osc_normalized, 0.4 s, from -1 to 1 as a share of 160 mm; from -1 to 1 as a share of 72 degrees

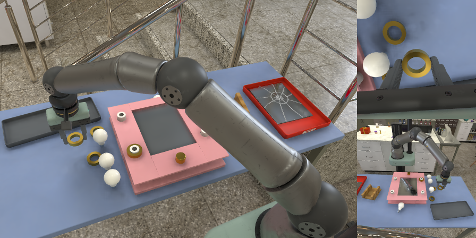R 558 429 941, 0 0 -100, 3 100 0, 47. Base. Camera -72 414 1626, 62 -34 -71, -41 -91 8

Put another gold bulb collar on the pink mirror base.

[0.134, -0.434, 0.170, 0.000, 0.000, 0.000, 0.32, 0.000, 0.000, 0.000]
